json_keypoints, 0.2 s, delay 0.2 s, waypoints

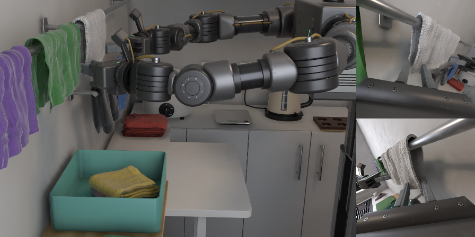R 718 253 434, 64 76 1, 76 -64 0, 31. L 717 472 429, 76 -65 0, -65 -76 0, 28. Base. Camera 497 1540 645, 2 -95 -30, -100 -2 1
{"right": {"points": [640.7, 161.0, 433.1, 698.7, 269.1, 433.8, 737.3, 236.5, 433.7]}, "left": {"points": [626.7, 550.4, 429.1, 701.6, 453.6, 428.8, 733.2, 490.0, 428.7]}, "base": [0.0, 0.0, 0.000]}

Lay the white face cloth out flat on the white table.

{"right": {"points": [641.2, 160.7, 434.4, 703.1, 265.5, 434.0, 734.1, 239.4, 433.9]}, "left": {"points": [627.6, 550.7, 428.4, 705.8, 457.7, 428.2, 730.8, 486.6, 428.0]}, "base": [-0.1, 0.0, 0.000]}
